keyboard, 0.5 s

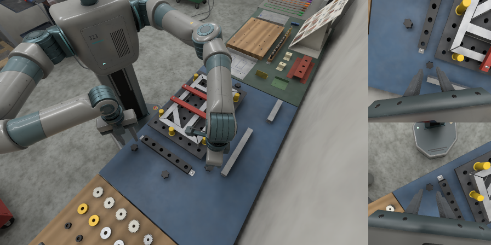R -244 654 327, 1 100 0, 95 0 32, 44. L 88 653 232, 0 100 0, 16 0 99, 44. Base. Camera 755, -2 85 53, 100 2 0

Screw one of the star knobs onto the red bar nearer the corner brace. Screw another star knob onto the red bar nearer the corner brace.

R> a1 f61 w1 q1 L> d1 f61
